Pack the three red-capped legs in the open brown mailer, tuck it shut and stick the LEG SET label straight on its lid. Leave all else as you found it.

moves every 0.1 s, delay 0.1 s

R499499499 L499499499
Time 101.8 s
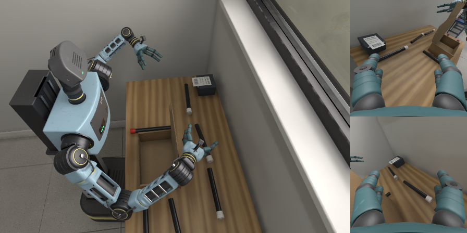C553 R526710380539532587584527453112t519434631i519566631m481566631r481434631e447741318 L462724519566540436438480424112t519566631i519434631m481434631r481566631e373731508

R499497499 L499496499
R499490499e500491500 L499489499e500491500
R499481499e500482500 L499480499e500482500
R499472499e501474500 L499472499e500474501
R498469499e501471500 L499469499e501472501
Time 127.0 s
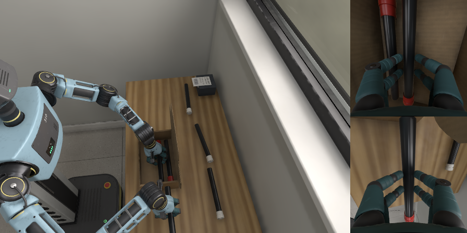C553 R494748316525597504596475514018t519483630i519517630m481517630r481483630e420703267 L478769384526596489404524486024t519521631i519480631m481480630r481522631e411717445

R485490546503500486500 L492443507499500499500t500503500i500497500m500497500r500502500
R481488557505500485500 L491438510499500497500i500497500r500502500
R478488566507499487500 L489438520498499492500m500498500
R477488569508498490500 L488438528497498489500
R477490571509497494500 L488440538498497487500e487484541
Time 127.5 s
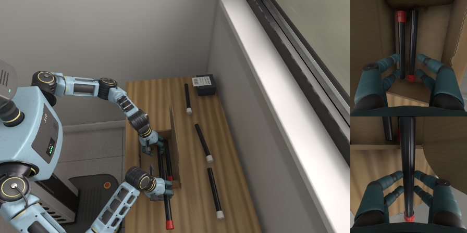C553 R487744338542590510590457512018t519483630i519517630m481517630r481483630e421706270 L475745389532594488406530484033t519524631i519476631m481476631r481524631e411710454

R477491571508497498500 L489442544500496487500e485481541
R478493571507497502500e519514543 L492445549502496490500
R478496571504498505500 L496447551502496495500
R479501571500499508500t500509497r500517493 L501450554501497501500
R480506570496500510500 L507452557499499506500
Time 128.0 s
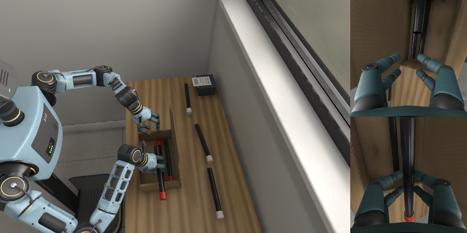C553 R479742363540590518590457511018t519483630i519517630m481517630r481483630e427710283 L472725405544589490411541481033t519524631i519476631m481476631r481525631e406704467

R482511565492501512500 L513457559495501511500
R484515557490502513500 L520463559492503515500
R488514542490502511500 L527472555489505517500
R492511527492501507500 L532481549488506518500
R495506513495501504500 L534491538487506518500
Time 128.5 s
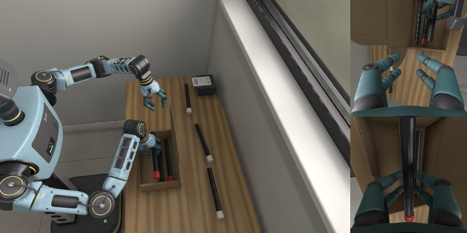C553 R473747386526596506596474513018t519483630i519517630m481517630r481483630e433709309 L479711428527594481405524480033t519524631i519476631m481476631r481525631e405695472

R497503505 L533499528487506517500
L526503518489505513500
L518504511492504509500
R499499499 L509503505496502505500
hold
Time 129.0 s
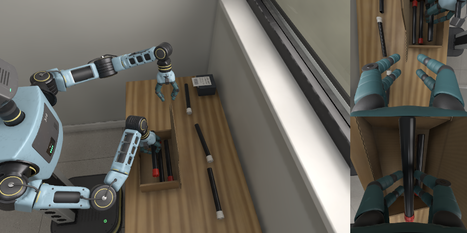C553 R472748388523597503596476513018t519483630i519517630m481517630r481483630e434708315 L490710438506593464401501486033t519524631i519476631m481476631r481525631e414687463

L500501500
hold
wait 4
R499500498 L498499497
R499500497
hold
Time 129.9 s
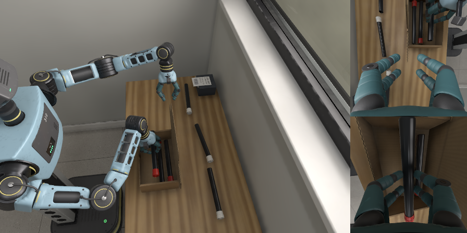C553 R472748388523597503596476513018t519483630i519517630m481517630r481483630e434708315 L490711438505593463401500486033t519524631i519476631m481476631r481525631e415685461

R499499498
hold
hold
R497498498500500506500
R495497497500501512500e499500507
R493497496500501516500
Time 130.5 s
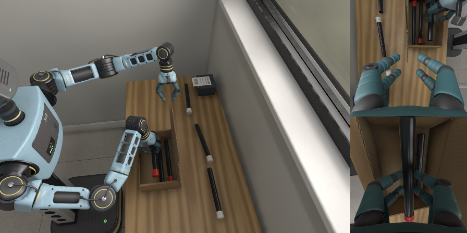C553 R472748387522597503597477513018t519483630i519517630m481517630r481483630e434708315 L490711438505593463401500486033t519524631i519476631m481476631r481525631e415686461

R492500495500501518500
R493509496501501515500
R495520497500501512500
R496532499
R497541500
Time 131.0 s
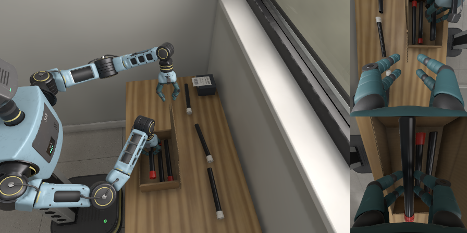C553 R469750386502600503599498512018t519483630i519517630m481517630r481483630e433709317 L490711438505593463401500486033t519524631i519476631m481476631r481525631e415686461

R498545500
R498545500
R499538500
R498531500501500500500e492512504
R499520499
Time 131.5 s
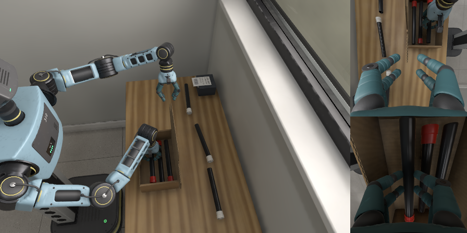C553 R468767387498600502599501512018t519483630i519517630m481517630r481483630e430713319 L490711438505593463401500486033t519524631i519476631m481476631r481525631e415686461

R498513499
hold
hold
hold
hold
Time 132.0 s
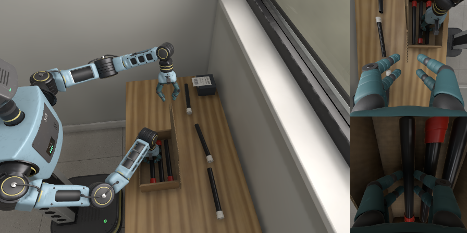C553 R468773387498600503599501512018t519483630i519517630m481517630r481483630e429716320 L490711438505593463401500486033t519524631i519476631m481476631r481525631e415685461

Rt500505499i500491497m500491497r500509497
R500499499t500501500i500501500m500499500r500500501
Rt500498500i500502500m500502500r500498500
Rt500496500i500504500m500504500r500496500
R499499499t500496500i500504500m500504500
Rr500497500
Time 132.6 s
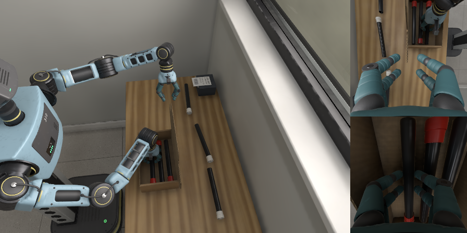C553 R468773387498600503599501512023t519480630i519519630m481520630r481480631e429716320 L490711438505593463401500486033t519524631i519476631m481476631r481525631e415685461

Rt500498500i500503500m500503500r500497500
Rt500498500i500503500r500497500
R499495499m500502500
R499489499t500498500
R499476499
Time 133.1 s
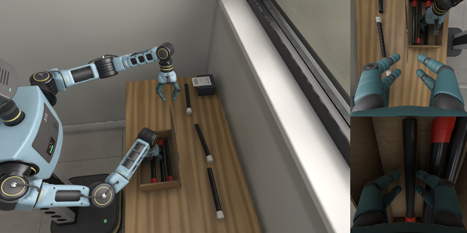C553 R468772387498600503599501512032t519476630i519524631m481524631r481476631e429716320 L490711438505593463401500486033t519524631i519476631m481476631r481525631e415685461

R499462499r500499500
R500451498501500499500
R499445496501500498500
R500444491503500496500e507488486
R500447485507501492500t500500501
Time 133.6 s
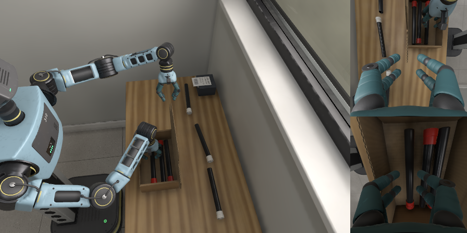C553 R469758386499600504599500512033t519475630i519525631m481524631r481475631e432711317 L490711438505593463401500486033t519524631i519476631m481476631r481525631e415685461

R502451476509501488500
R504452468511501484500
R507452460510502483500
R509452454509502483500
R512452450506502485500e494490453
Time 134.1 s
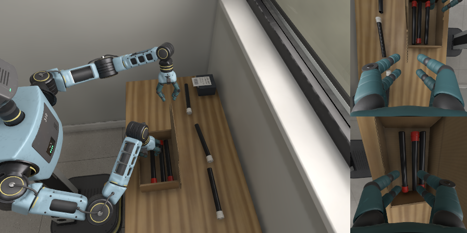C553 R470738378516598516598483510034t519475631i519525631m481524631r481475631e433709303 L490711438505593463401500486033t519524631i519476631m481476631r481525631e415685461

R515454448503502489500e494488459
R518456447e495485466
R522458446501501498500e497476468
R527462445501500503500e498471471
R533466445502499508500
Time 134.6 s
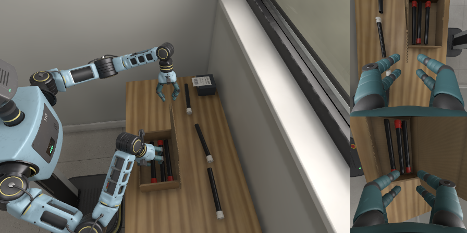C553 R477720358529593521595469506034t519475631i519525631m481524631r481475631e431704286 L490711438505593463401500486033t519524631i519476631m481476631r481525631e415685461

R539472448504497512500
R544479453507496515500e509468500
R547488461509495517500
R546495469510495517500
R539501479510495515500
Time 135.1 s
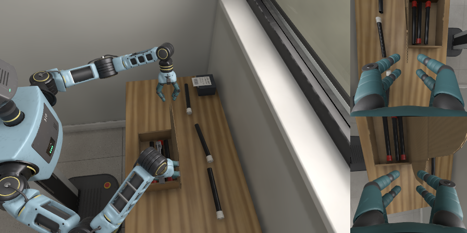C553 R493710339512595527598485508034t519475631i519525631m481524631r481475631e433692282 L490711438505593463401500486033t519524631i519476631m481476631r481525631e415686461

R528503487508496511500
R516504494505497507500
hold
hold
hold
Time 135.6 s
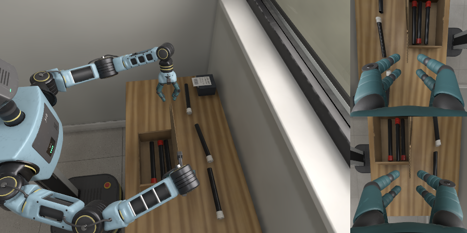C553 R505711334495593537599500513034t519475631i519525631m481524631r481475631e437684292 L490711438505593463401500486033t519524631i519476631m481476631r481525631e415686461

hold
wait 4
R498500501
hold
hold
R498508504t500506500i500496501m500496501r500504501 L500508497t500496500i500504500m500504500r500495500
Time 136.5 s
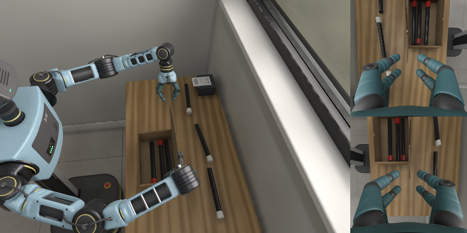C553 R505711334495593537599500513034t519475631i519525631m481524631r481475631e437684292 L490711438505593463401500486033t519524631i519476631m481476631r481525631e415686461

R498517509 L501518495499500500500
R497526512t500506499i500496500m500496500r500505500 L502527491t500496500i500504500r500495500
R497530514t500506500i500495500m500494500r500506500 L502531490t500496500i500504500m500504500r500495500
R497529512t500505500i500494500m500494500r500506500 L501529489i500504500m500504500r500495500
R497525510t500505500m500495500r500505500 L500525490t500496500i500504500r500495500
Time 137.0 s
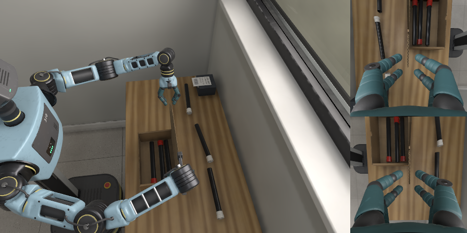C553 R504718337495593537599500513022t519482631i519520631m481520631r481480631e437688292 L491717436505593463401500486024t519520631i519480631m481480631r481519631e415689460

R497518507t500505500i500495500m500495500r500506500 L499518493t500496500i500504500m500504500r500495500
R498511505t500505500i500495500m500495500r500506500 L499511495i500504500m500504500r500495500
R498506503501501500500t500505500i500495500m500495500r500506500 L498506497t500496500i500504500r500495500
R497503501500503501500t500505500i500495500m500495500r500506500 L497503498500497500500t500496500i500504500m500504500r500495500
R494501500500508501500t500505500i500495500m500495500r500506500 L494501498500492500500i500504500m500504500r500495500
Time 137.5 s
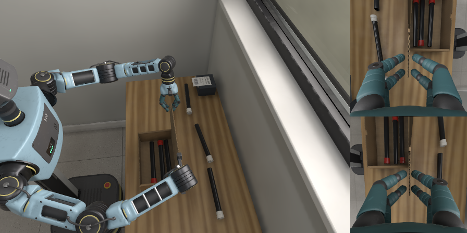C553 R504725340495593537599500513006t519490631i519512631m481512631r481489631e437692293 L492725433505593463401500486012t519514631i519486631m481485631r481512631e414693460

R491500500500513501500t500504500i500495500m500494500r500506500 L492500498500487501500t500496500i500504500r500495500
R489499500500518502500t500501499i500498499m500498499r500502499 L489499498499482501500t500496500i500504500m500504500r500495500e489509515
R488500500501521502500t500505497i500493496m500492496r500506496 L488499497499479502500i500504500m500501500e488509515
R488500501501523503500t500510495i500488494m500486493r500512494 L488499496499477503500t500496500i500504500m500499500e488508514
R487499502501524503500t500512494i500485493m500482491r500514493 L488500495498477503500t500501500i500504500
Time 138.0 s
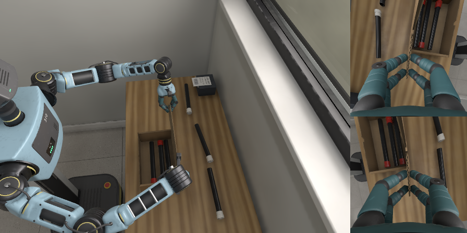C553 R502725340500593537600502496000t519493631i519508631m481510632r481494631e435695288 L489725432511593464405499469002t519509631i519491631m481488631r481505631e411696464

R487499503501524504500 L488500494498477503500t500498499i500504498m500508498r500495498
R487499504502524504500i500487494r500512494 L488500494497477504500t500494497i500510495m500516494r500489495
R488499504502523505500 L489499493497477504500t500489495i500514493m500520492r500485492
R488499505503523505500 L490499492496477504500i500512493
R489499506503523505500 L491499491496477504500i500512494r500487493
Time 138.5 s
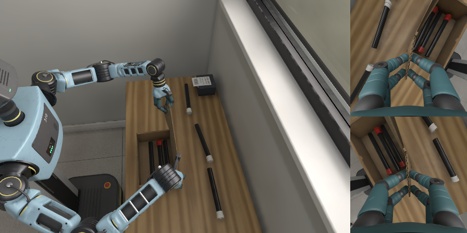C553 R497725341508592537593506464000t518493631i519507631m481509631r481495630e431699282 L485725430517592466420493441000t518508631i519494630m481488631r481502630e406700469

R489499507504523505500 L491499491496477504500m500517492
R489499508504523504500 L492500490495477503500
R490500508504523504500 L492500490495477503500
R490500509505522504500 L493500489494477503500
R491500509506522504500 L494500489493477503500
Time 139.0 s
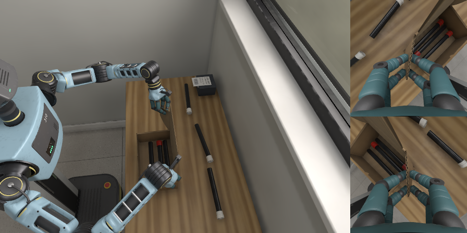C553 R493725344515592537575514435000t518494631i519508631m481509631r481495630e428702278 L482725427524592468445486418000t518508630i519493630m481488631r481502630e402703471

R492500510506522504500e496510500 L495500489493478502500
R493499510506522504500 L495500489493478502500
R493499511507522504500 L496500488493478501500
R494500511507522503500 L497500488492478501500
R494500511508522503500 L497500488492478500500
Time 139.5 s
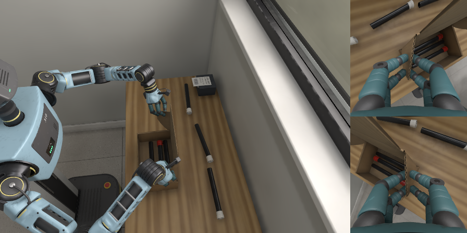C553 R491725347521590538553522418000t518494631i519508631m481509631r481494631e427704278 L481725423530590469470478407000t518508630i519493630m481489631r481503631e401706472

R495500511508521502500 L498500488492478500500e495506501
R493500511508520500500 L496501488492480498500
R491502510507518497500 L494502488493482495500i500513493r500485491
R485506509506513491500 L488506489496487489500
R479510507505508485500 L482510489498491484500
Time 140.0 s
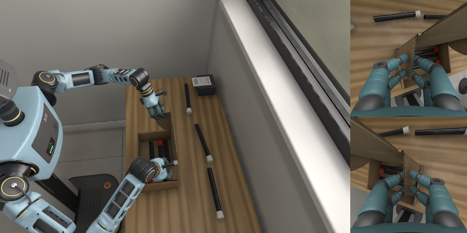C553 R489726350531587539528532409000t519494631i519508631m481508631r481494631e424707276 L480726419540587470497468405000t518508630i519493630m481489630r481504631e398709472

R473515504504504481500i500486493r500515492 L475515490501496480500
R470519503503501479500 L472519491502499479500
R469523501502499482500 L471523492503501481500t500492496m500514494
R470527501501499485500 L472527493503501485500
R472530500500498490500 L473530494502502490500
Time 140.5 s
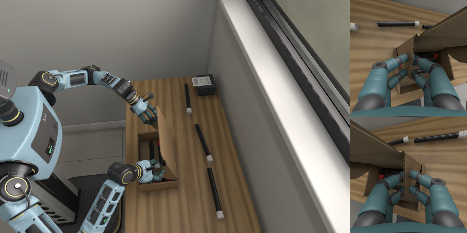C553 R480731351553574540527530409000t519494630i519508630m481508631r481493631e413712266 L471730416562575475498470405000t519507630i519492630m481490630r481505631e384714479

R474533499500498494500 L475533496501502493500
R477535497499497496500i500486495m500485493r500517491 L478535498501503496500
R481535496499496497500 L482534500502504497500
R487530495499495499500 L486530501502505499500i500512497r500482490
R492523496499495500500 L491522502502505500500e489495506
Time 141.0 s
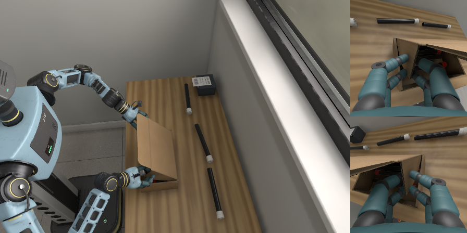C553 R471742350562567542532527409000t519494630i519508629m481507630r481493632e403715259 L462742415570567476494472404000t519507630i519493628m481491630r481505631e371716483

R496516497 L495515502i500510497r500481489
Ri500488496r500517490 L498509501
hold
hold
Ri500490497m500485492
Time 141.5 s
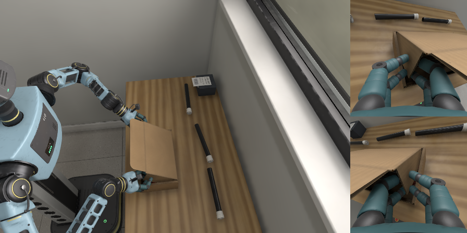C553 R468747348561566544535527410000t519493631i519507629m481508631r481493632e399714257 L460747415571566474490473404000t519508630i519494628m481490630r481505631e368715484

hold
Rt500508496i500492498m500488494r500513493
R500502500t500503499i500497499m500496498r500505498
R499501500t500499500i500501500m500501500r500499500 Lt500491496i500509498m500513494
R495498499501498502500t500497500i500503500m500503500r500497500 L501502500501501501500
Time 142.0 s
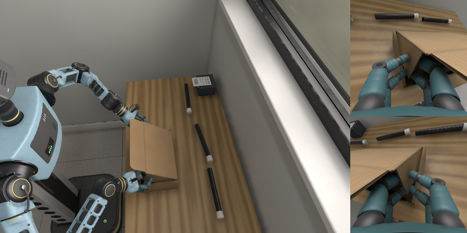C553 R468747348561566544535527410000t519493631i519508629m481508631r481492632e399714257 L460747415570566474490473404000t519508630i519494628m481490630r481505631e368715484

R490494497503496502500t500495500i500505500m500505500r500495500
R484488493507492503500t500482500i500519501m500517499r500482499
R480482487510489504500t500473500i500535500m500531498r500472499
R482480476512488504500t500466500i500539501m500538498r500465499
R488480465512488503500t500467500i500535500m500535499r500465499
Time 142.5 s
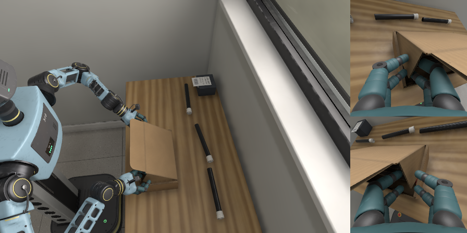C553 R464744347556565551540533415034t519475631i519526631m481525631r481477632e396707252 L460747415571566474489473404000t519508630i519494629m481490630r481505631e368715484

R498478457509488501500i500519500m500521500 Li500509497r500480488
R507476455505488498500
R515469462499488493500
R519464473494487490500r500498500
R519461487491485488500
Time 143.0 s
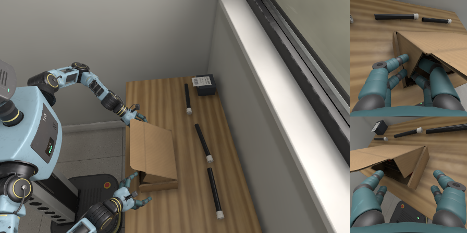C553 R463736333544561566554541426099t519443631i519557631m481558631r481443631e387683243 L460747415571566474489474404000t519508630i519494629m481490630r481505631e368715484

R517460497489483487500
R516460507488482486500
R515461514487483486500
R513463521487483486500
R512465526487483486500
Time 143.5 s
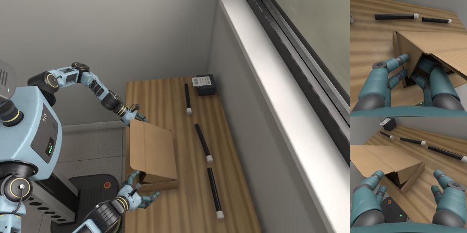C553 R470720331540563567575520436099t519442631i519557631m481558631r481442631e390686244 L460747415571566474489474404000t519508630i519494629m481490630r481505631e368715484

R510469531487483486500
R508472535487483486500 Li500508498m500513495r500480487
R505476538487484486500
R502479540487484486500
R499483542487483486500
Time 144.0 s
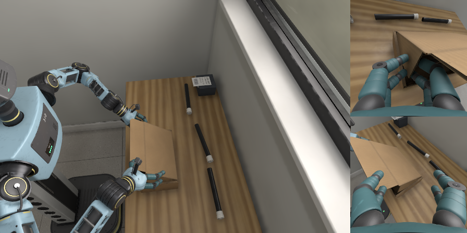C553 R474708345537567564590492457099t519442631i519557631m481558631r481442631e410698256 L460747415571566474489474404000t519508630i519493629m481490631r481505631e368715484

R497487544487483486500
R494491544487483486500
R491494544487483486500
R488498544487483486500
R486502543487483487500
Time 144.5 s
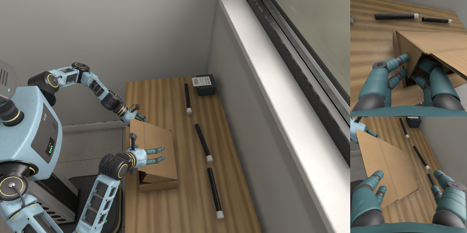C553 R472704360536571561593470479099t519442631i519557631m481558631r481442631e421699266 L460747415571566474489474404000t519508630i519493629m481490631r481505631e368715484

R485506541487484487500
R484508537488485488500
R486508529491487490500
R489506520493491493500
R493504511496494496500
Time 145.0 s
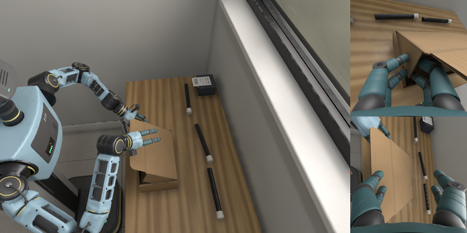C553 R467706376536574556588453505099t519442631i519557631m481558631r481442631e430698278 L460747415571566474489474404000t519508630i519493629m481490631r481505631e368715484

R496502505498497498500
hold
hold
hold
hold
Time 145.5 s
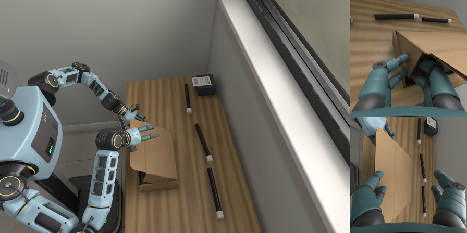C553 R465707379536575555586450511099t519442631i519557631m481558631r481442631e431698281 L460747415571566474489474404000t519508630i519493629m481490631r481505631e368715484

hold
R500500498
hold
hold
hold
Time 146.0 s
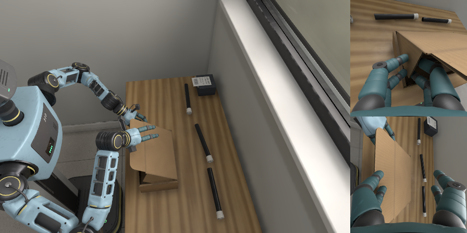C553 R465707378536575555586450511099t519442631i519557631m481558631r481442631e431698281 L460747415571566474489474404000t519508630i519493629m481490631r481505631e368715484

hold
R499501500 L499502500t500496498i500504498m500507497r500489494
R498502500499501499500 L498501500t500499500i500499500m500499500r500499500
R498503500 L494498500499502502500t500502500i500498500m500498500r500502500
R497502499499502499500 L490493501496505502500t500504500i500496501m500496500r500504500
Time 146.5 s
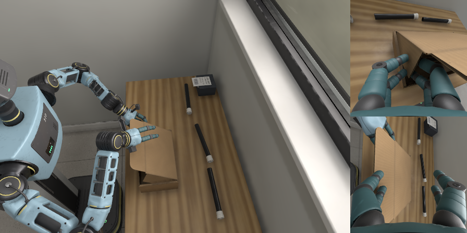C553 R465707379536575555586450511099t519442631i519557631m481558631r481442631e431698281 L460747415570566474489474404000t519508630i519493629m481490631r481506632e368715484

R497502499 L483487503492509502500t500511500i500489501m500490500r500515499
L478481508488512501500t500514500i500485501m500488500r500520498
L478480520487513501500t500510501i500489501m500492500r500513499
R498501500 L484480533488513500500m500496500
R494506500498501500500 L499482541491509498500
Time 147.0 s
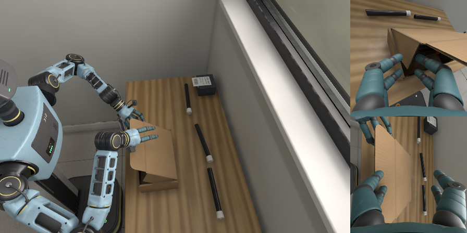C553 R465708378538575554586450510099t519442631i519557631m481558631r481443631e431698281 L452742418564564457478462410028t519523631i519478631m481478631r481523631e359697493

R489512500496502499500r500498499 L517484543494505496500
R483522501493504498500 L538488533498501494500r500499500
R479529501490506498500r500497499 L553492518501498492500
R477535502489507498500 L562497500503496492500
R478538502488507498500r500496500 L565501486504495491500
